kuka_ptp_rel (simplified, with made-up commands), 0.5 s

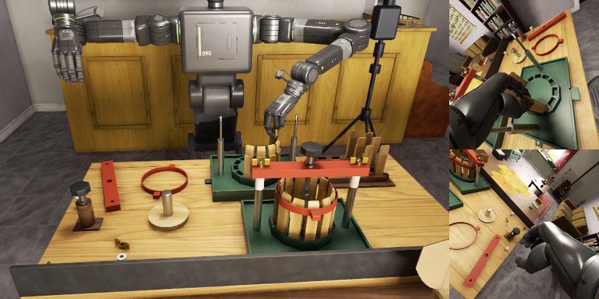R joints 67 87 -42 106 92 -77 5, 411 -436 377, 0 0 -100, 97 25 0, 30, tips 15 24 124, 21 69 125, 4 69 125, -12 70 122, -28 72 109. L joints 94 64 -112 120 83 -35 -2, 390 176 167, 1 -2 -100, -52 85 -2, 4, tips 15 -37 124, 24 -55 126, 6 -56 125, -10 -43 56, -22 -42 51. Torso joints 376. Base. Camera 1473 -76 674, -88 7 -46, 7 100 0

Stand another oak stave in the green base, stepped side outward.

R: GRIP(29.9)
L: PTP_REL {A1 -1.89, A2 -0.43, A3 -0.51, A4 -0.66, A5 -2.04, A6 1.58, A7 0.50}
L: GRIP(0.0)
